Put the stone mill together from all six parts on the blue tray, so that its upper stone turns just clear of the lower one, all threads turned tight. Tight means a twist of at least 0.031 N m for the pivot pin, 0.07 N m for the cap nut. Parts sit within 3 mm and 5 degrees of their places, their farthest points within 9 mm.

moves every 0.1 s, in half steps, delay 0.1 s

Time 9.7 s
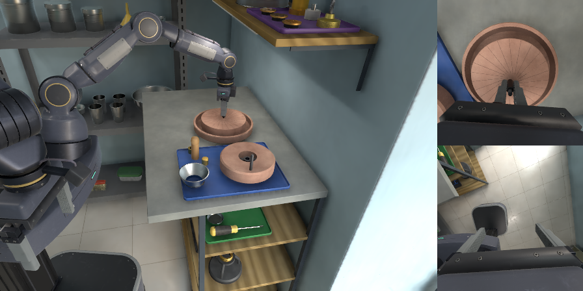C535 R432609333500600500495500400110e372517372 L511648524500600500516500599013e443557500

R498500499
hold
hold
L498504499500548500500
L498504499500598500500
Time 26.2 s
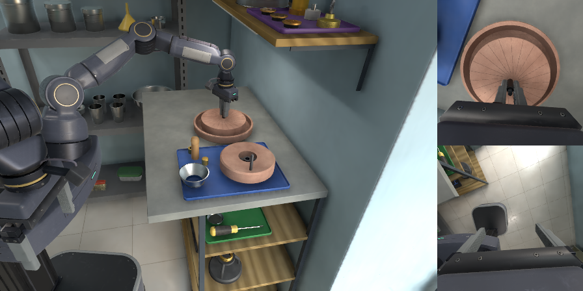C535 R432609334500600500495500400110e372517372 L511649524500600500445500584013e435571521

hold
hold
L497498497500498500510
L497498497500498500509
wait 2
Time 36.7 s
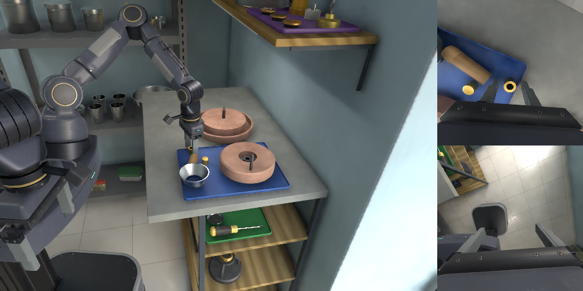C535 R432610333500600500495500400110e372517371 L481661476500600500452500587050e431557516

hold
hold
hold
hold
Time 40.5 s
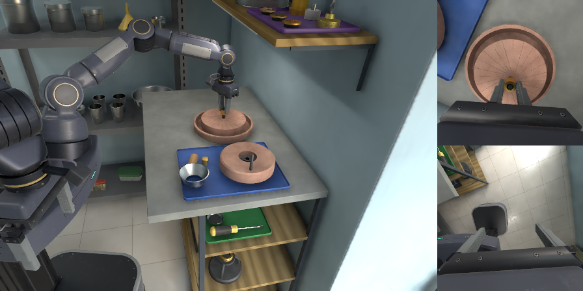C535 R432609333500600500495500400110e372517371 L511645524500600500434500576025e434569520

L499520497
L498514499
L498506499
hold
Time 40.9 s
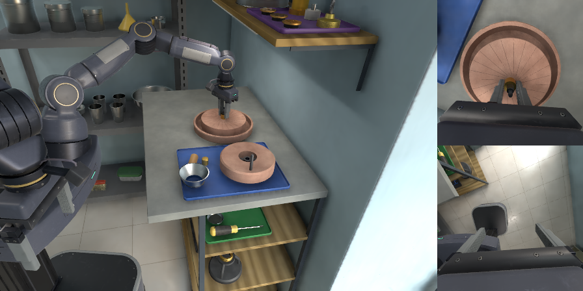C535 R432610333500600500495500400110e372517371 L511650524500600500435500576025e435571521

hold
L498500499500500500515
hold
hold
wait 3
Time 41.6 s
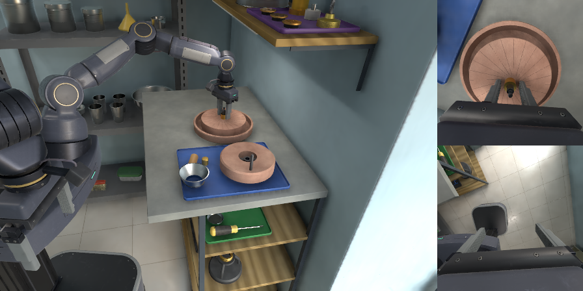C535 R432610333500600500495500400110e372517371 L511650524500600500435500576040e435572521

L497486497
L497466497
L499442493
L502426486500496500500
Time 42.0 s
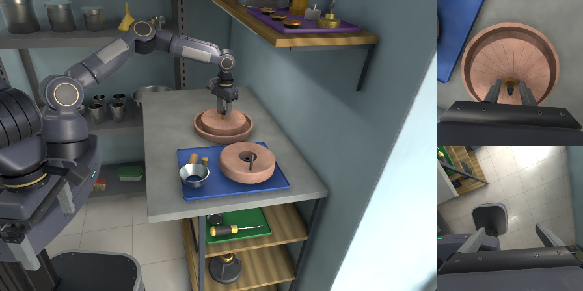C535 R432610333500600500495500400110e372517371 L511647524500600500434500576040e435570521

L507430466500490500500
L512456444500484500500
L520482423500468500500
L523500410500448500500
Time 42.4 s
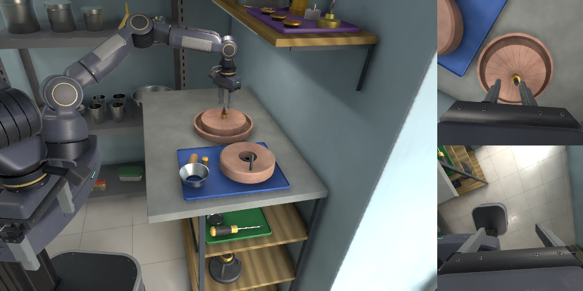C535 R432610333500600500495500400110e372517371 L513634517500600500430500571040e435564517

L523510405500428500500e533502462
L522512407500414500500
L520512417500408500500
L520508421500406500500
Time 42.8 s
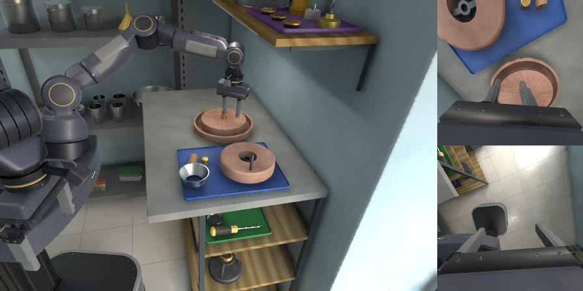C535 R432610333500600500495500400110e372517371 L518636501500600500407500538040e442564509

L519508425500406500500
L520510423501404498500
L518510427501406498494
L518510427498406499500e528510453
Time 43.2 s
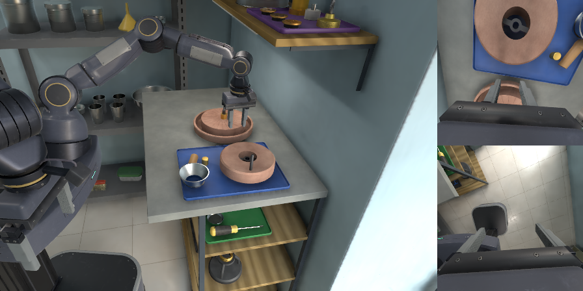C535 R432610333500600500495500400110e372517372 L523638482500600501407500462040e448563498

L518510427498406499500e527514451
L519508425500404500500e525514445
L518508431500412500500
L516510437500420500500
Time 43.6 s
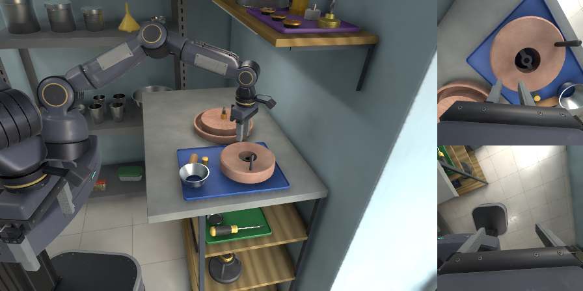C535 R432610333500600500495500400110e372517372 L527641467500600500452500412034e453565487

L512514449501434498500
L509514460501450498500
L505516474498466499500
L501518487498480499500
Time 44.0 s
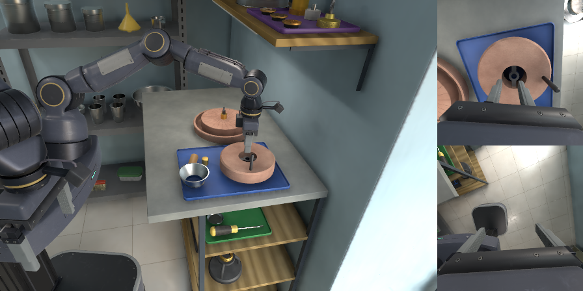C535 R432610333500600500495500400110e372517372 L530644455500600501499501400034e457568478

L498514495500492500500
hold
hold
hold
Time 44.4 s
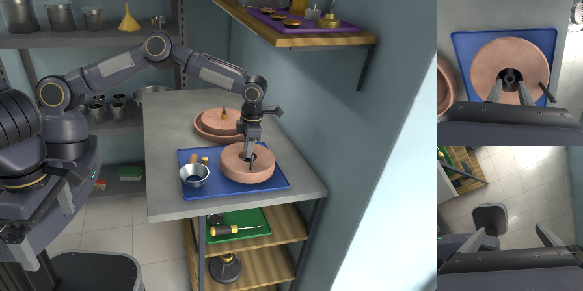C535 R432610333500600500495500400110e372517372 L531647453500600500508500400034e458569476

hold
L499498502
L498498504
hold
hold
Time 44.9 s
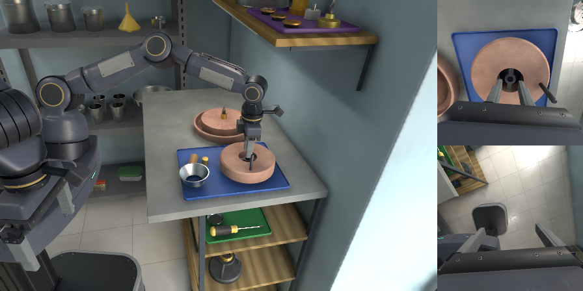C535 R432610333500600500495500400110e372517372 L531647454500600500508500400034e458569476

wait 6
L500518500
L501534498
L500542500
L498532499
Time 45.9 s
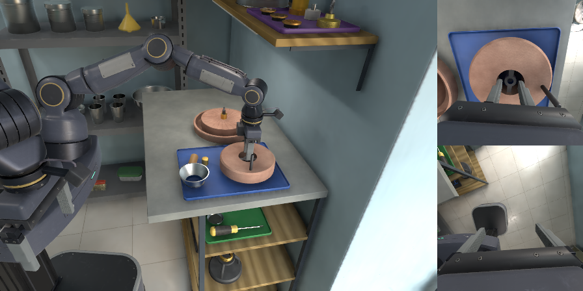C535 R432610333500600500495500400110e372517372 L531650454500600500508500400034e459571476

L497518501
hold
L498500499
hold
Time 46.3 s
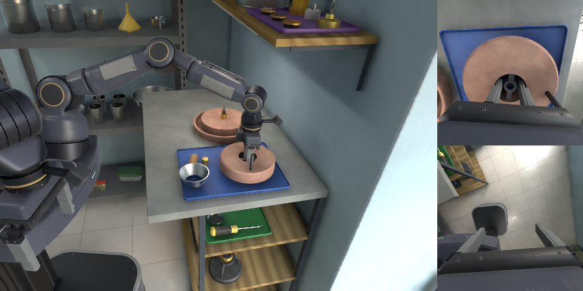C535 R432610333500600500495500400110e372517372 L531655454500600500508500400034e459573476

L498498499
hold
L497496501500500500522
hold
L498496499
L498496499
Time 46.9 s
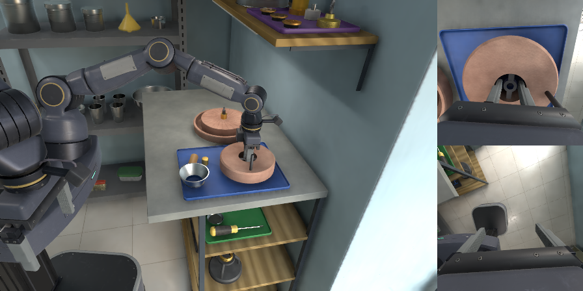C535 R432610333500600500495500400110e372517372 L531655454500600500508500400034e459573476

hold
L498494499
hold
L497492501
L497480501
L497460501
